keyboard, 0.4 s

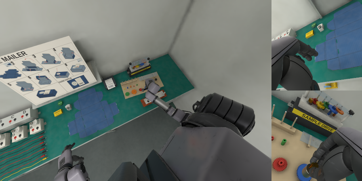R 110 817 366, 0 100 1, -12 -1 99, 5, tips 14 36 124, 21 57 126, 5 56 125, -11 51 122, -29 52 109. L -397 722 -165, 0 100 0, 74 0 -67, 96, tips 15 12 123, 26 -105 124, 5 -106 125, -16 -106 122, -40 -102 103. Base. Camera 1727, 0 93 36, 100 0 0

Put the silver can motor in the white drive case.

R> d8 r19 s84 q5 x5
